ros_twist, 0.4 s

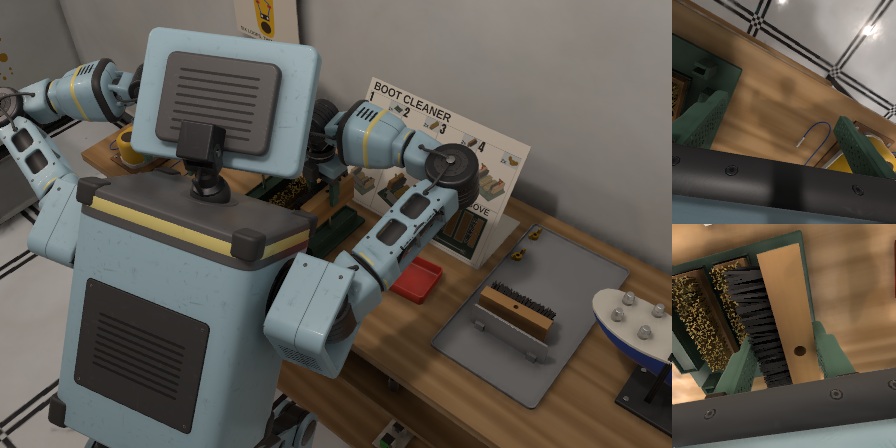R 449 -62 897, 2 0 -100, -27 -96 -1, 53. L 358 281 947, -1 0 -100, 0 100 0, 110. Base. Camera -525 -587 1955, 62 31 -72, 43 -90 -3

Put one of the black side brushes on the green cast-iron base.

right_twist: {linear: {x: 0.000, y: 0.000, z: -0.099}, angular: {x: 0.00, y: 0.00, z: 0.00}}
right_gripper: {position: 0.043}
left_twist: {linear: {x: 0.000, y: 0.000, z: 0.000}, angular: {x: 0.00, y: 0.00, z: 0.00}}
left_gripper: {position: 0.110}
cmd_vel: {linear: {x: 0.000, y: 0.000}, angular: {z: 0.000}}
